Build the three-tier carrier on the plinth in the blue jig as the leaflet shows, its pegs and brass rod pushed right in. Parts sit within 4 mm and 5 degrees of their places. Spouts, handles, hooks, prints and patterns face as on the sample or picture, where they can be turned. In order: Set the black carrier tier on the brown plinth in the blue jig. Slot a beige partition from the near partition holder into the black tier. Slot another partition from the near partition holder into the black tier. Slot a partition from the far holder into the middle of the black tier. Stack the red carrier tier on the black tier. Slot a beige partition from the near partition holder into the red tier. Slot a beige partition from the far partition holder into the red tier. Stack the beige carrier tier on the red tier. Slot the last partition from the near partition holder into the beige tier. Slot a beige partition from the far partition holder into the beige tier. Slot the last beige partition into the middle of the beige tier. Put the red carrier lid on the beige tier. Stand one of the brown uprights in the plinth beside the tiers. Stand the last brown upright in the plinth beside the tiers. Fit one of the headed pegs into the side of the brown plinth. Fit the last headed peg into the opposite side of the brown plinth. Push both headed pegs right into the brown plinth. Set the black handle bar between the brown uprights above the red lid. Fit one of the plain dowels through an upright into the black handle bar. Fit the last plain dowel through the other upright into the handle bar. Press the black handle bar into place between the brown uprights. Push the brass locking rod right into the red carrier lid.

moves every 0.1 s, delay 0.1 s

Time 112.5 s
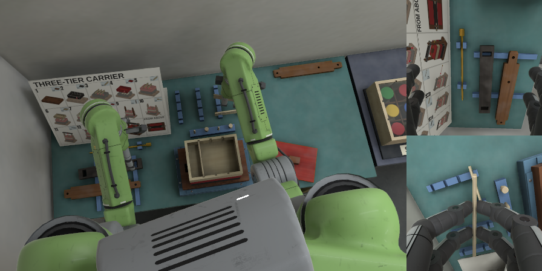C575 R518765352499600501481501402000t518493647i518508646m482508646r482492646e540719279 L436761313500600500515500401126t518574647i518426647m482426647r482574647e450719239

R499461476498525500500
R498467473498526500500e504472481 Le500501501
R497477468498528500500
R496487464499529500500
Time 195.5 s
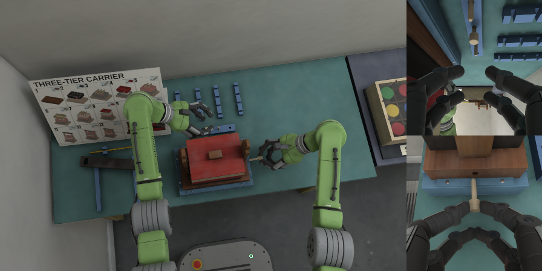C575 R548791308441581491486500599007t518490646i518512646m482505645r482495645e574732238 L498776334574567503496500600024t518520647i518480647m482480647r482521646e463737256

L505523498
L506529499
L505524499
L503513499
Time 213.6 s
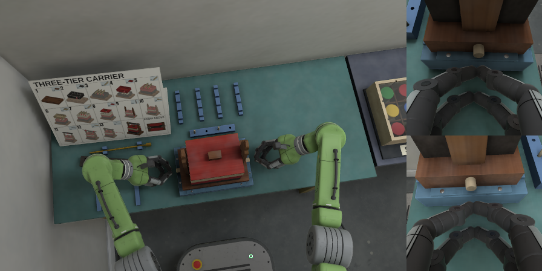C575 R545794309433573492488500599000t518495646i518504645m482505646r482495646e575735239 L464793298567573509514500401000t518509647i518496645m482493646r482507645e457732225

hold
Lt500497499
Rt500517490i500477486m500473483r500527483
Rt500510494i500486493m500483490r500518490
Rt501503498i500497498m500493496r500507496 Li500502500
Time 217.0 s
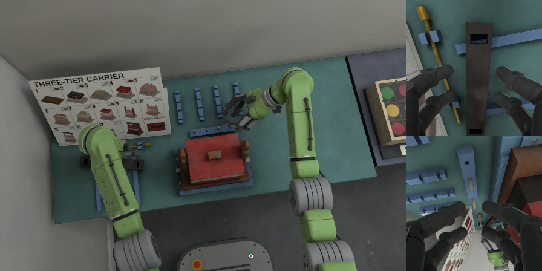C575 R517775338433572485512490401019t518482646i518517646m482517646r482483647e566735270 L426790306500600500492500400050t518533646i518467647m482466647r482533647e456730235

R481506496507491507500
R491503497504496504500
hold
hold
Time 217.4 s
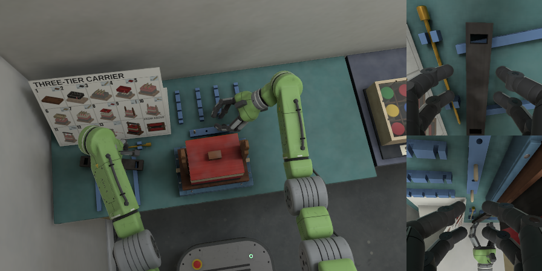C575 R510777337428567482524501403019t518482646i518517646m482517646r482483647e563737271 L426790306500600500492500400050t518533646i518467647m482466647r482533647e456730235

hold
hold
L496503497
L491508495
L488514496
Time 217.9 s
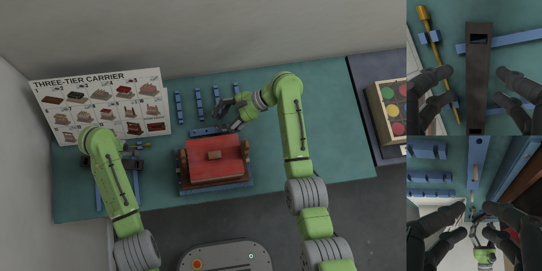C575 R510777337428567483524501403019t518482646i518517646m482517646r482483647e563737270 L426790306500600500492500400050t518533646i518467647m482466647r482533647e456730235

L487518497
L490515498
L495509499t500497500i500503500m500503500r500497500
L498504499t500495500i500505500m500506500r500495500
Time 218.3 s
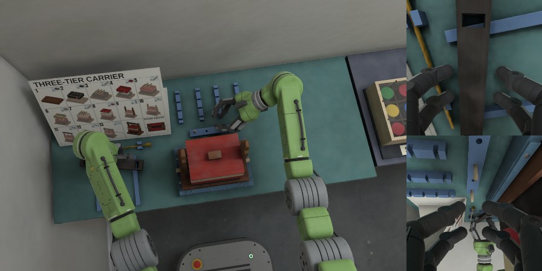C575 R510777337428567483524501403019t518482646i518517646m482517646r482483647e563737270 L421797305500600500492500400050t518533646i518467647m482466647r482533647e454733235

Lt500495500i500505500r500495500
Lt500495500i500506500m500506500r500495500
L501499499t500495500i500506500m500506500r500495500
Lt500495500i500506500m500506500r500495500
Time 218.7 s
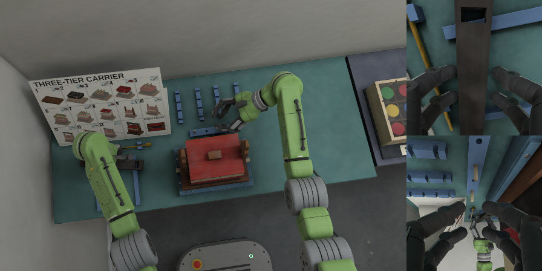C575 R510777337428567483524501403019t518482646i518517646m482517646r482483647e563737270 L420798305500600500492500400040t518528647i518472647m482472647r482528647e453733235

Lt500495500i500506500m500506500r500495500
Lt501500500i500501500m500502500r500495500
Lt500495498i500508497m500508497r500492497
Lt500486495i500522492m500522492r500480493
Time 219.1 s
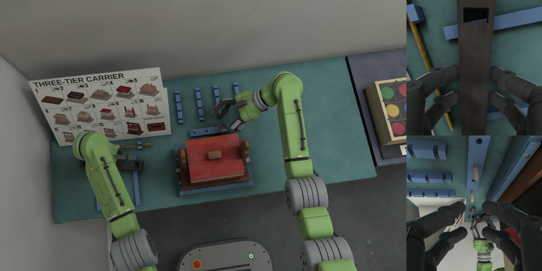C575 R510777337428567483524501403019t518482646i518517646m482517646r482483647e563737270 L420798305500600500492500400032t518524647i518476647m482476648r482525647e453733235

Lt500477491i500533485m500533485r500469486
R500500499 Lt500476490i500534484m500535483r500466484
R499506498 Lm500533484
R498514497
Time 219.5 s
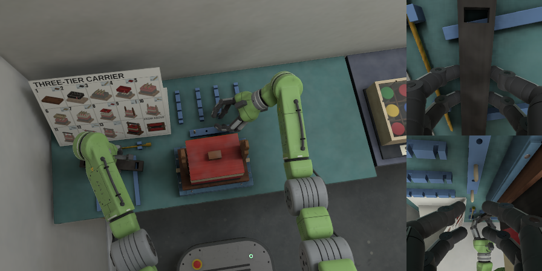C575 R510777337428567483524501403019t518482646i518517646m482517646r482483647e563737270 L420799305500600500492500400029t519523646i518478646m482478646r482523646e453733235

R496524496499500500500
R495528497
R496523497
R498513498
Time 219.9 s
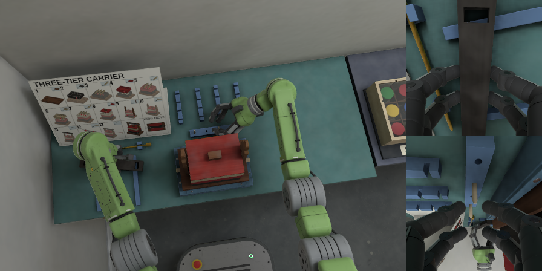C575 R508788336428567481524499403019t518482646i518517646m482517646r482483647e563738271 L420799305500600500492500400029t519523646i518478646m482478646r482523646e453733235

R499505498
hold
hold
hold
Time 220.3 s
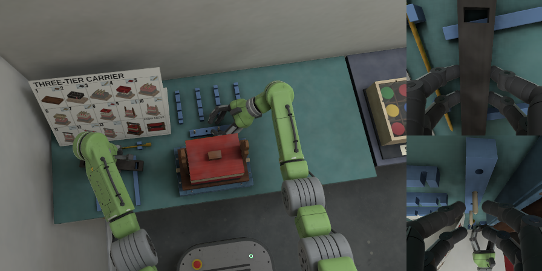C575 R507790336428567482524500403019t518482646i518517646m482517646r482483647e562739270 L420799305500600500492500400029t519523646i518478646m482478646r482523646e453733235

hold
R501499498t500505500i500496500m500496500r500505500
hold
R501499498i500496500m500496500r500505500
Rt500505500i500495500m500496500r500505500
R501499498m500496500r500505500
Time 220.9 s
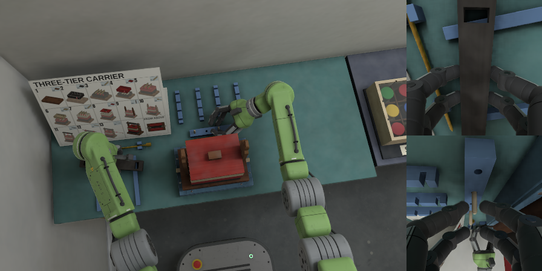C575 R507790335428567482524500403011t518487646i518514646m482514646r482487647e562739270 L420799305500600500492500400029t519523646i518478646m482478646r482523646e453733235

Rt500505500i500495500m500496500r500505500
Rt500505500i500495500m500496500r500505500
Rt500499500i500500499m500496500r500505500
Ri500500499m500496500
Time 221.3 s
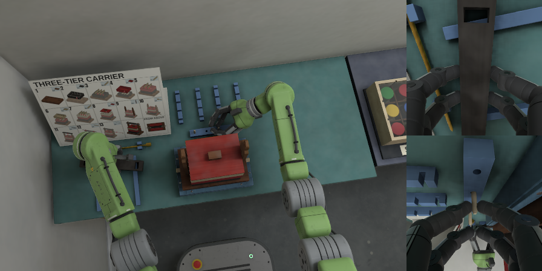C575 R507790335428567482524500403004t518491647i518511647m482509646r482493647e562740270 L420799305500600500492500400029t519523646i518478646m482478646r482523646e453733235

Rt500503499i500496499m500499500r500502499
Rt500508498i500490497m500494497r500507496
Rt500511496i500485494m500488494r500513493
Rt500512495i500483492m500486493r500515492
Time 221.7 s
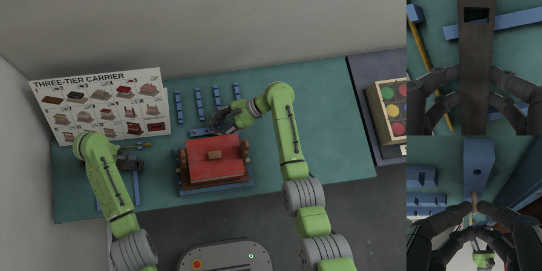C575 R507790335428567482524500403003t518491647i518510647m482508647r482495647e562740270 L420799305500600500492500400029t519523646i518478646m482478646r482523646e453733235

Ri500483492
hold
hold
hold
R501497498 L501497499
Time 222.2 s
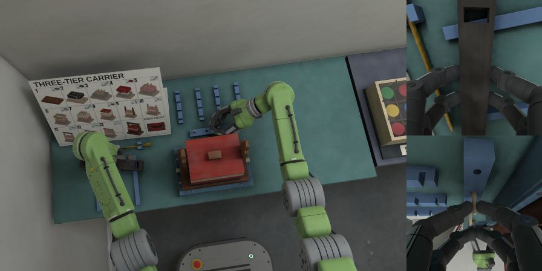C575 R507790335428567482524500403001t518492647i518509647m482507646r482496646e562740270 L420799305500600500492500400029t519523646i518478646m482478646r482523646e453733235

R501492498e500494501 L501492499e500497502
R501485499e500487502 L501485499e500490502
R501477499e500483502 L500478499e499483502
R501478498e500482501 L500478498e499482502
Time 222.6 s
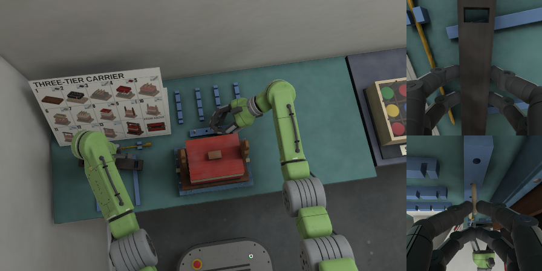C575 R508786335428567482524500403001t518492647i518510647m482507646r482496646e562737270 L420794305500600500492500400029t519523646i518478646m482478646r482523646e454732235

R501482498e500482502 L501482498500499500500e500483502
R501484499e500482502 L501484499e500483502
R501484499e500482502 L501484500e499484502
R500483499e500482502 L500483500e499483502
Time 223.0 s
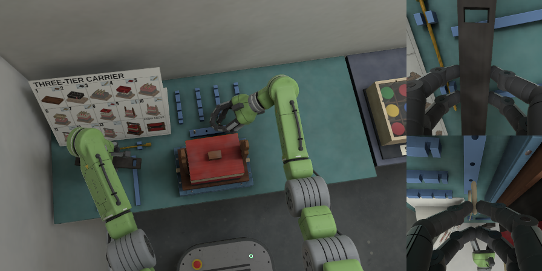C575 R508778335428567482524500403001t518492647i518510647m482507646r482496646e562730270 L420786305500600500493500400029t519523646i518478646m482478646r482523646e454724235

R500483499e500482502 L501483499e500483502
R501483498e500482502 L501482498e500483501
R501482498e500482502 L501482498e500483501
R501482499e500482502 L500482499e499483502
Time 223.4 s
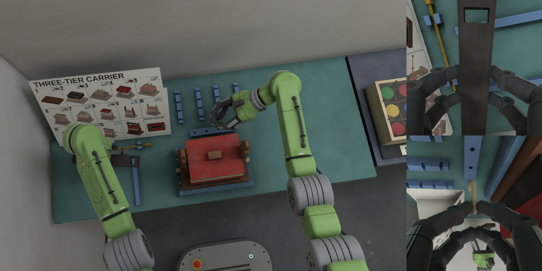C575 R508771335428567482524500403001t518492647i518510647m482507646r482496646e562723270 L420779305500600500493500400029t519523646i518478646m482478646r482523646e454717235

R500483499e500482502 L500483499e499484502
R500483499e500482502 L501483499e499484502
R501484498e500483502 L501483499e500484502
R501485498e500483502 L501485499e499484502
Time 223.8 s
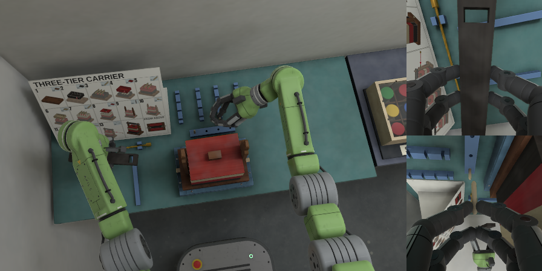C575 R508763335428567482524500403001t518492647i518510647m482507646r482496646e562716270 L420772305500600500493500400029t519523646i518478646m482478646r482523646e453710235

R501490499e500483502 L501489499e500485502
Re500489503
hold
L500500499
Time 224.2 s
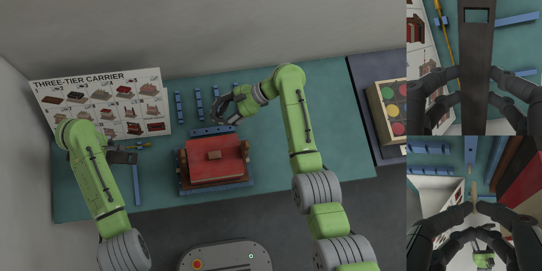C575 R508761335428567482524500403001t518492647i518510647m482507646r482496646e562710270 L420769305500600500493500400029t519523646i518478646m482478646r482523646e454704235

hold
hold
R504498498499503499500 L506494500500499500500
R510499499496507498500 L512488502500497500500
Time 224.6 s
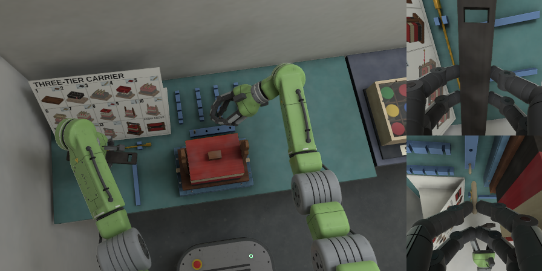C575 R508760335428567482524499403001t518492647i518510647m482507646r482496646e562710270 L420769305500600500493500400029t519523646i518478646m482478646r482523646e453705235

R521505500492512496500 L521479504500494500500
R532510501489516495500 L530472507500492501500
R536508498485522495500 L537467509500490501500
R536502495481526496500 L541466509500489500500
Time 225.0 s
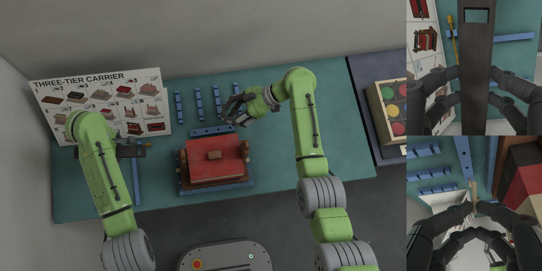C575 R518763336429570488503485401001t518492647i518510647m482507646r482496646e566713267 L430760308499600500503500400029t519523646i518478646m482478646r482523646e457701235

R533494492478529497500 L543465508500492499500
R529488489476530499500 L543466507500496499500
R526485487476530500500 L543467507
R525483487476530501500e506500490 L544468506e515487508
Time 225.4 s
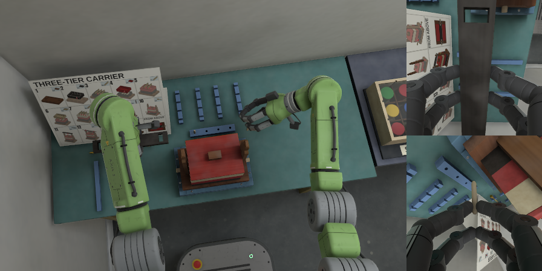C575 R531761333428569496462455419001t518492647i518510647m482507646r482496646e572716259 L448745312499600501513501401029t519523646i518478646m482478646r482523646e463693236

R525482487475530501500e509503482 L546469505e515491509
R525482486476530501500e505504491 L546472504e516491510
R524482485476530501500e504504492 L548475502e517490508
R522480486476530501500e504502493 L550479499e518492506
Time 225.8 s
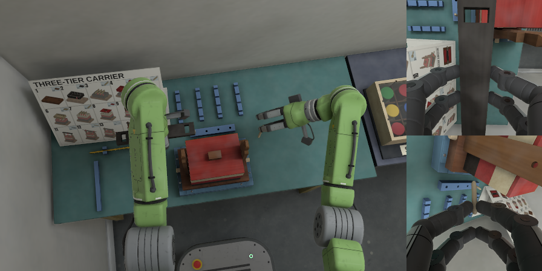C575 R542753328427568504435433464001t518492647i518510647m482507646r482496646e576718250 L468733314499600500513501401029t519523646i518478646m482478646r482523646e470688238

R518480486475530502500e503502494 L552485496e519494503
R514481487474530503500e502502495 L552490493e519494501
R511483488473529505500e502502497 L549492492e518497502
R508484489472529506500e502502498 L543494493e517498502
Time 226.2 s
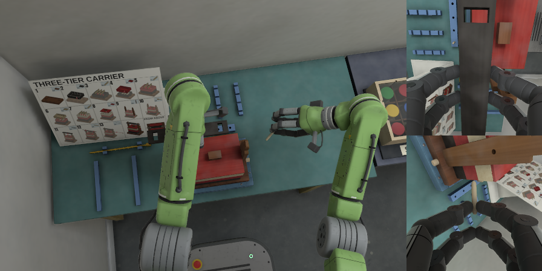C575 R550745323428569511434428521001t518492647i518510647m482507646r482496646e578720243 L491727313499600500513501401029t519523646i518478646m482478646r482523646e478685239

R506485490472529506500e501502499 L531496494e512497502
R505483490473528506500e501500499 L519497496e508497502
R504483489473529507500 L508497498
R501484487473528506500
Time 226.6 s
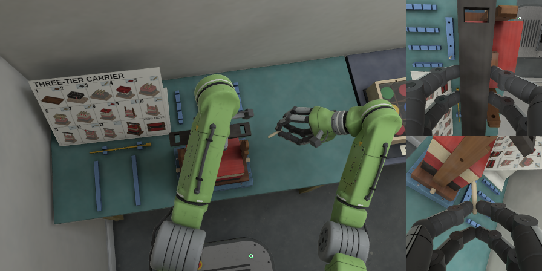C575 R553738319427567514461442571001t518492647i518510647m482507646r482496646e579721240 L503726311499600500513500401029t519523646i518478646m482478646r482523646e484685239

R495489482478522503500
R490494478486515500500
R488498480493507498500
R490500486497502498500
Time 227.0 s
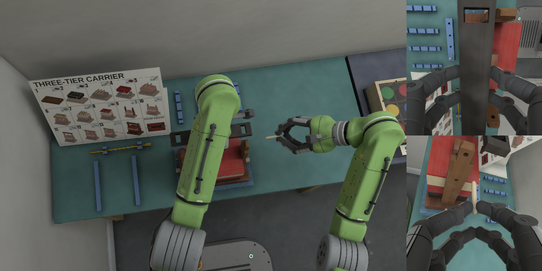C575 R551734311430569517487464592001t518492647i518510647m482507646r482496646e577720232 L503725311500600500513500401029t519523646i518478646m482478646r482523646e484684239

R494501493
L500500499
hold
hold
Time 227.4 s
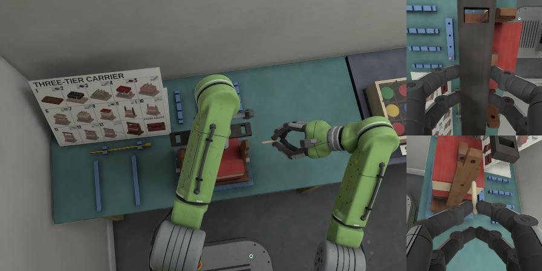C575 R549735309431570517487466593001t518492647i518510647m482507646r482496646e575720229 L503726311500600500513500401029t519523646i518478646m482478646r482523646e484684239

hold
Li501533484m501533484r501467484
R499499498 L498499498i501533484m501533484r501467484
R498500498 L497499497i501533484m501533484r501467484
Li501533484m501533484r501467484
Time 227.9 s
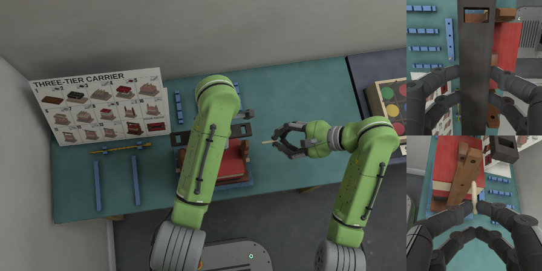C575 R549735309431570516487466593001t518492647i518510647m482507646r482496646e575720229 L503726311500600500513500401029t519523646i518478646m482478646r482523646e484684239

Li501533484m501533484r501467484
Li501533484m501533484r501467484
L500499499i501533484m501533484r501467484
L501499497500499500500i501533484m501533484r501467484
L502499492i501533484m501533484r501467485
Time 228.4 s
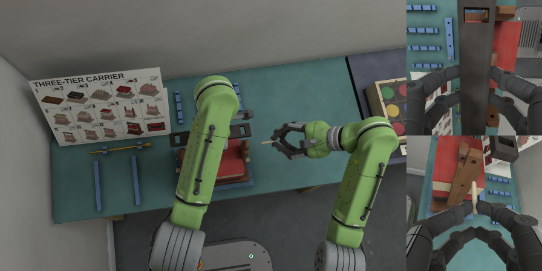C575 R549735309431570516487466593001t518492647i518510647m482507646r482496646e575720229 L503726311500600500513500401029t519523646i518478646m482478646r482523646e484684239

L504500487i501533484m501533484r501467485e501504491
Re500500501 L505500482i501533484m501533484r501467484e501509490
L505501482i501533484m501533484r501467484e500509489
L504503486i501533484m501533484r501467484
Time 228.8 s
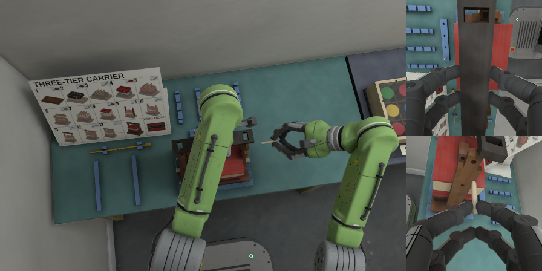C575 R549735309431570516487466593001t518492647i518510647m482507646r482496646e575720229 L505726305500600501514501401029t519523646i518478646m482478646r482523646e484686235

R499499499 L502506491i501533484m501533484r501467485
L500507496i501533484m501533484r501467485
L500507499i502533484m502533484r502467485
L499506499i502533484m502533484r502467484
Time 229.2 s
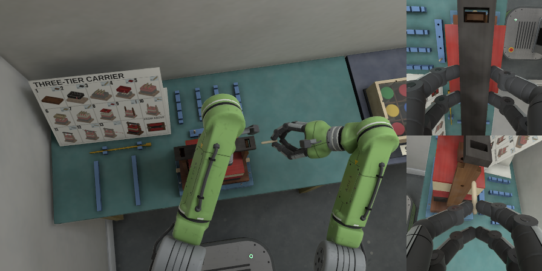C575 R549735309431570516487466593001t518492647i518510647m482507646r482496646e575720229 L506729302500600500514500401029t519523646i518478646m482478646r482523646e484689232

L499505498i502533484m502533484r502467484
L499503498i502533484m502533484r502467484
Li502533484m502533484r502467484
Li502533484m502533484r502467484
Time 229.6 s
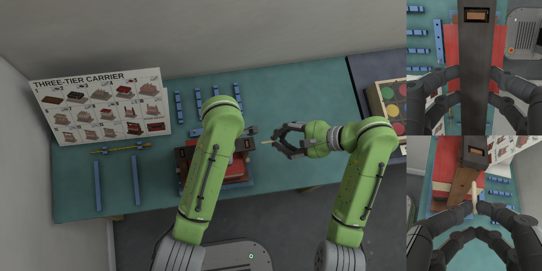C575 R549735309431570516487466593001t518492647i518510647m482507646r482496646e575720229 L506730302500600500514500401028t519523646i518478646m482478646r482523646e484690232

Li502533484m502533484r502467484
Li502533484m502533484r502467484
Li502533484m502533484r502467484
L500503499i502533484m502533484r502467484
L500508499i502533484m502533484r502467484
L499512499t499477490i502533484m502533484r502467484
L499514498i502533484m502533484r502467484
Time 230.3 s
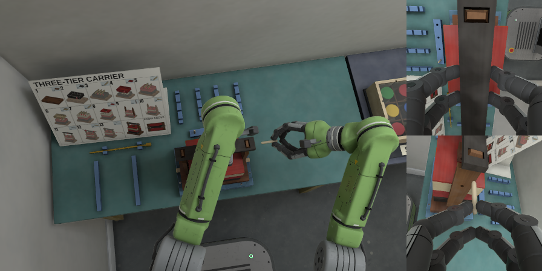C575 R549735309431570516487466593001t518492647i518510647m482507646r482496646e575720229 L506732302500600500514500401029t519523646i518478646m482478646r482523646e484691232

L500514499i502533484m502533484r502467485
L500514498i502533484m502533485r502468486
L500511498i502533485m502533485r502468486
L500509498i502533485m502533485r502468486
